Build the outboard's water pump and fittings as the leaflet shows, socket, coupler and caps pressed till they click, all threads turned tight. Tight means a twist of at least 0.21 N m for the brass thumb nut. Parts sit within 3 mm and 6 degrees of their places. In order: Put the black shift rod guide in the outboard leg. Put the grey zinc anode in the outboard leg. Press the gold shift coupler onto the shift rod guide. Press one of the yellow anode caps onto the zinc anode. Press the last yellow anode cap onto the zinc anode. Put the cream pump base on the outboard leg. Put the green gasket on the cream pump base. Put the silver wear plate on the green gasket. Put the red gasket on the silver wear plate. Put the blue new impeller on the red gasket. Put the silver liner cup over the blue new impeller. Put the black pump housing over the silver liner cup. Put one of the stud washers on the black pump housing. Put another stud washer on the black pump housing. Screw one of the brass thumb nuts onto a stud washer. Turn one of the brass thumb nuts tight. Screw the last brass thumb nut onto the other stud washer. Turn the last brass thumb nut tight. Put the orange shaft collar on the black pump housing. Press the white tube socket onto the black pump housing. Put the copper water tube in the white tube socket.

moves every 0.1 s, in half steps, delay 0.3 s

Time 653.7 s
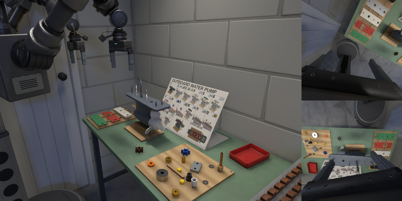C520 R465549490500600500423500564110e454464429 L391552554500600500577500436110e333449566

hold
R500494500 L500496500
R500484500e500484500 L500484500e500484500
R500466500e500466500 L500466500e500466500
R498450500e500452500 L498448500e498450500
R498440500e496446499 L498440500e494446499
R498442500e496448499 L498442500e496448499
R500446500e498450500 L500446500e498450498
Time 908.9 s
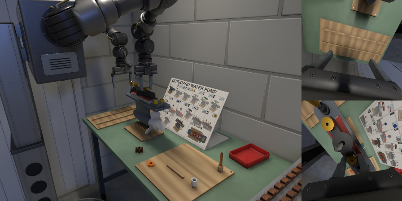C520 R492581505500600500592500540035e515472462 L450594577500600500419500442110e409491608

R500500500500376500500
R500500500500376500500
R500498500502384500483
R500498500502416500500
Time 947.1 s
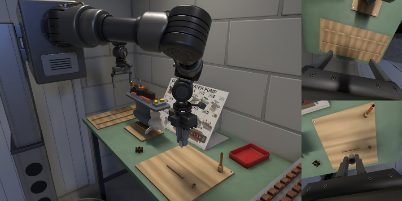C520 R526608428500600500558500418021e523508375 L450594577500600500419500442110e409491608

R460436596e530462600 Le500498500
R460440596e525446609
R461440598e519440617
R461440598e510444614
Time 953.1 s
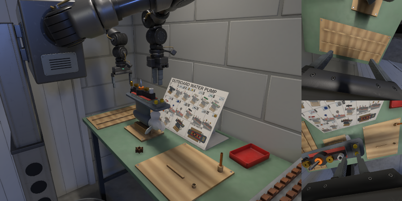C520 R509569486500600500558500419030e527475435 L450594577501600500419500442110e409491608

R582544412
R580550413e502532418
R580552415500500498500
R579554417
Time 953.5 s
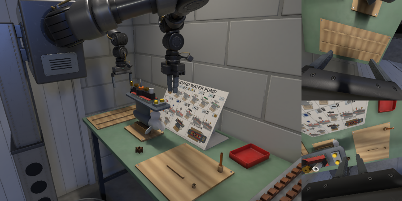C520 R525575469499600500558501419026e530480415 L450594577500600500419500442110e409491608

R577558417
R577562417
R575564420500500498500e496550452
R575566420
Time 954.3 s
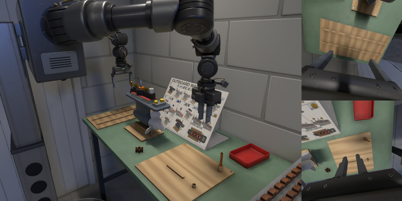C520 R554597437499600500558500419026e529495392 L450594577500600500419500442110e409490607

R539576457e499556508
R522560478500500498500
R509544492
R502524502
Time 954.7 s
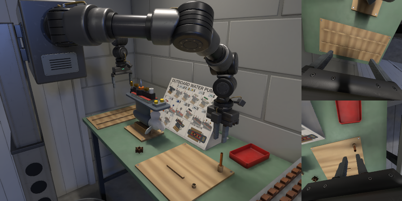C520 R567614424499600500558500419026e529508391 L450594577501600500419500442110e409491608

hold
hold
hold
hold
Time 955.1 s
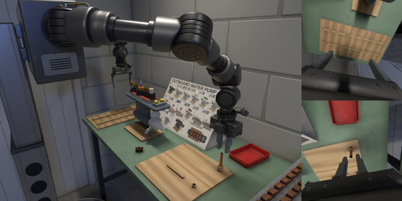C520 R568620423500600500558500419026e529512393 L450594577500600500419500442110e409491608

hold
R498502500
R496506501
R494510501
R496512501
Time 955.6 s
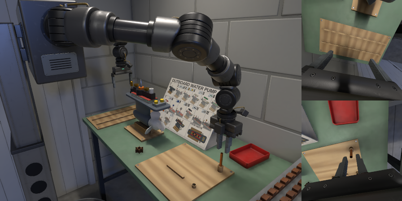C520 R568620423500600500558500419026e529512393 L450594577500600500419500442110e409491607

R498514502
R500512502
R500512500
R500512500
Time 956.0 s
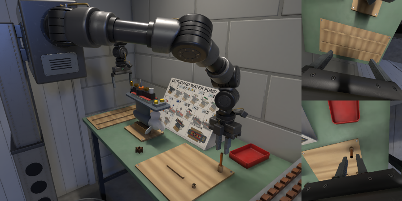C520 R567621423500600500558500419026e529513393 L450594577500600500419500442110e409491607

R500514500
R500512500
R500512500
R500512500
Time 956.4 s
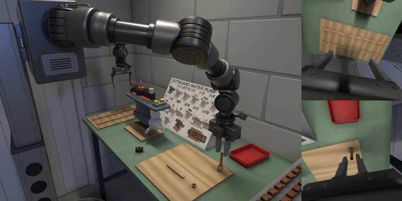C520 R567624423500600500558500419026e529515394 L450594577500600500419500442110e409491608

R500512500
R500512500
R500512500
R500512500
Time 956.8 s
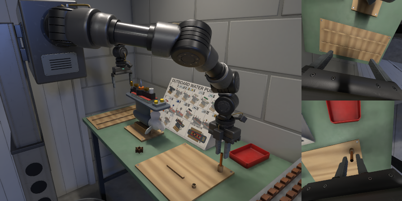C520 R568626423500600500558500419026e529516395 L450594577500600500419500442110e409491608

R500512500
R500512500
R498512500
R500512500
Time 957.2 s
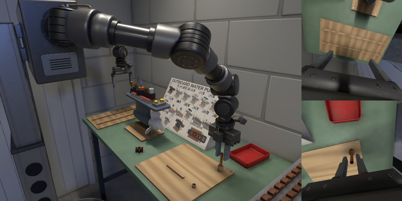C520 R568629423500600500558500419026e529518396 L450594577500600500419500442110e409491608

R500510500
hold
hold
R500500500500500500474
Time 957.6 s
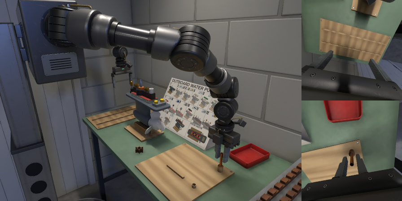C520 R568631423500600500558500419026e529520397 L450594577500600500419500442110e409491608

hold
hold
hold
hold
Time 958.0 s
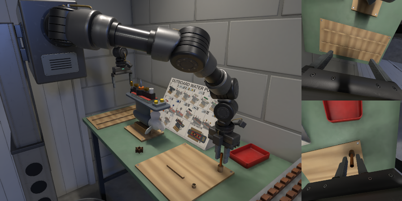C520 R568632423500600500558500419019e529520397 L450594577500600500419500442110e409491608

hold
R500488498
R498476498
R498456500
R495442505
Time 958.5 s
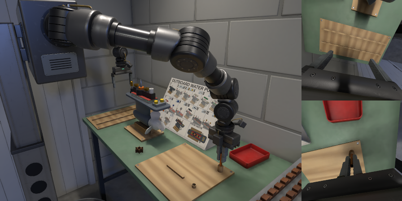C520 R568632423500600500558500419009e529520397 L450594577500600500419500442110e409491608

R485428517
R469422532
R454418549
R444416561
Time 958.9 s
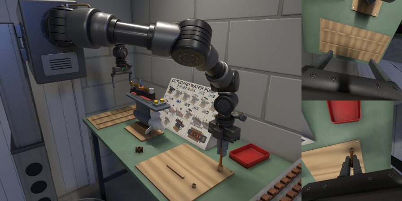C520 R567623424500600500558500419009e529515394 L450594577500600500419500442110e409491608

R437418570
R432420573500500502500e504454511
R430424573e506454521
R430424575
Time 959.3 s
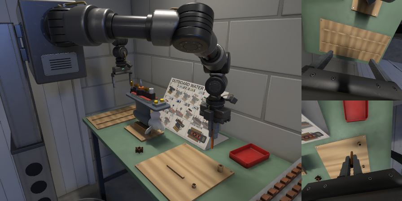C520 R558608433501600500558499419009e529506390 L450594577500600500419500442110e409491607

R428426578
R426430578
R426430578e506456558
R427432580e504440568
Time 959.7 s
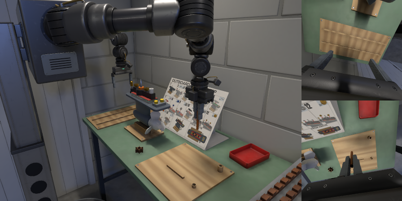C520 R546593446501600500558500419009e530498393 L450594577500600500419500442110e409490607

R425432580e501434573
R425434580e497440578
R423436581e490434583
R423438581e485436588
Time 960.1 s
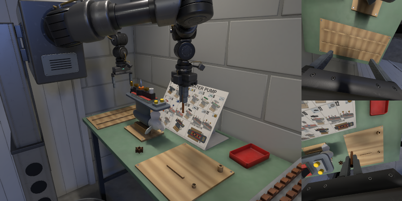C520 R530579463501600500558500419009e531486407 L450594577500600500419500442110e409490607

R423442581e480442591
R421444583e477452589
R425452580e475460588
R426460576
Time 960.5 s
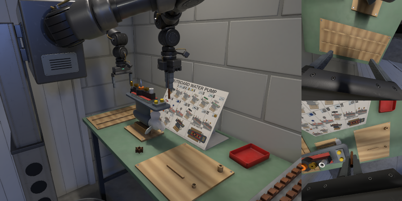C520 R518568476500600500558500419009e529477418 L450594577500600500419500442110e409491607

R439480566
R452496551
R473514529
R488518512
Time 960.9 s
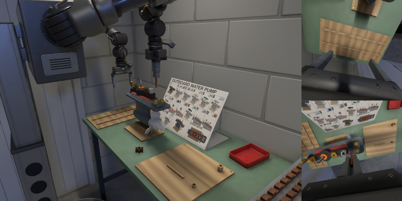C520 R503560491500600500558499419009e525469435 L450594577500600500419500442110e409490607

R498516502
hold
hold
hold
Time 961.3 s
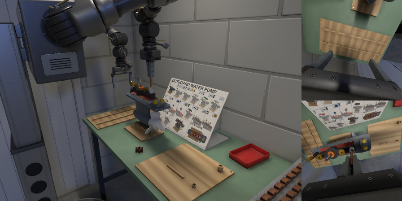C520 R498562496500600500558500419009e522470444 L450594577500600500419500442110e409491607

hold
hold
R500502498
R500504498
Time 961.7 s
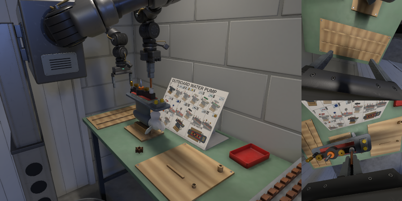C520 R499562496500600500558500419009e523471444 L450594577500600500419500442110e409491607

R500508500
R500508500
R500510500
R500510500
R500512500
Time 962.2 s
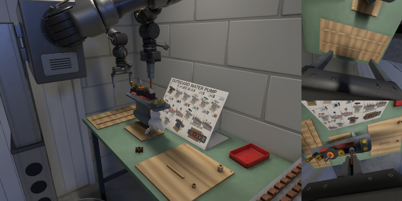C520 R499563496500600500558500419009e523471445 L450594577500600500419500442110e409491607

R500512500
R500512498
R500512498
R500512498
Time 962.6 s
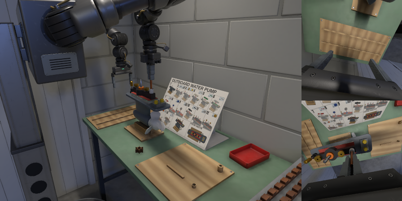C520 R499565496500600500558500419009e523473445 L450594577500600500419500442110e409491607

R500512500
R500508500
hold
hold
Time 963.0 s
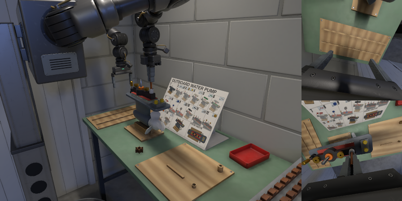C520 R499567496500600500558500419009e524474445 L450594577500600500419500442110e409491607

R498500500500500500512
hold
hold
hold
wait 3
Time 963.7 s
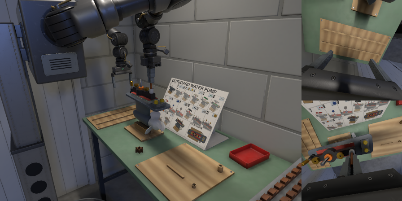C520 R499568496500600500558500419009e524475446 L450594577500600500419500442110e409491607

hold
R502498498
R502490498
R500480500
R500462500
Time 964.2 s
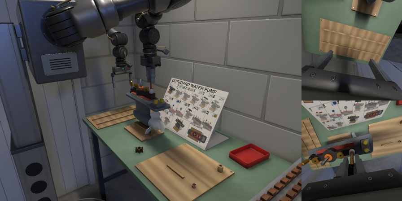C520 R499568496500600500558500419021e524475446 L450594577500600500419500442110e409491607

R502444498e489456484
R508434486e490448469
R519434470500500500540e493448450
R537442447500500500540e495444426
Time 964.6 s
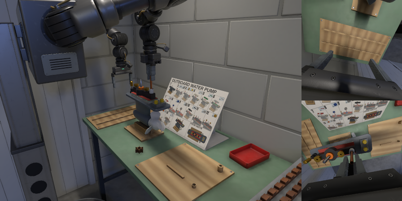C520 R499564496500600500558500419021e523473445 L450594577500600500419500442110e409491607

R552454426500500500540e498452407
R562468412500500500540e504470394
R565480407500500500540e509492391
R566494405500500500540e507506393
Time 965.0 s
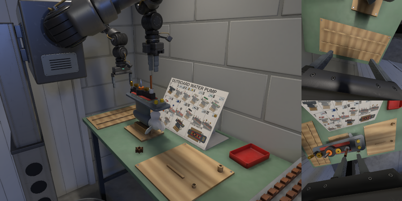C520 R503552489500600500558500419038e522463436 L450594577500600500419500442110e409491608

R567502407498500500536
R565516409
R560526414
R548538428500500500500
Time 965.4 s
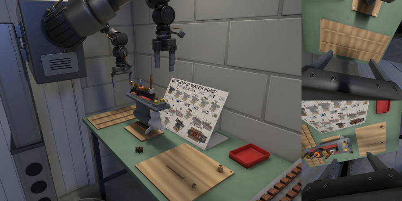C520 R517549470500600500558500419103e523461411 L450594577500600500419500442110e409491608

R536544449
R519538472
R508530488
hold
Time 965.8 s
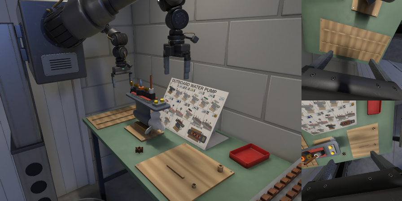C520 R527555456499600500558501419110e524467398 L450594577500600500419500442110e409491608

hold
R500500500
hold
hold
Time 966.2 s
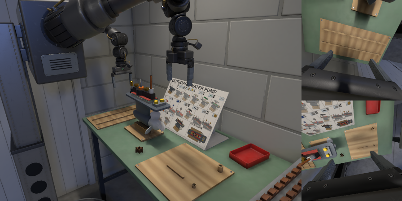C520 R528559454500600500558500419110e525470397 L450594577500600500419500442110e409491608

hold
hold
hold
hold
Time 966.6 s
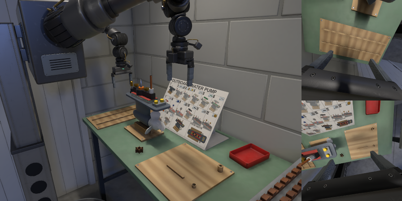C520 R528559454500600500558500419110e525470397 L450594577500600500419500442110e409491607

hold
hold
hold
hold
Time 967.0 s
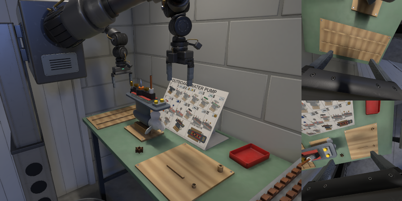C520 R528559454500600500558500419110e525470397 L450594577500600500419500442110e409491608

hold
hold
hold
hold
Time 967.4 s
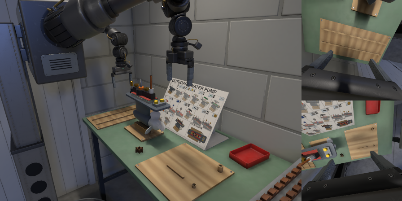C520 R528559454500600500558500419110e525470397 L450594577500600500419500442110e409491608

done
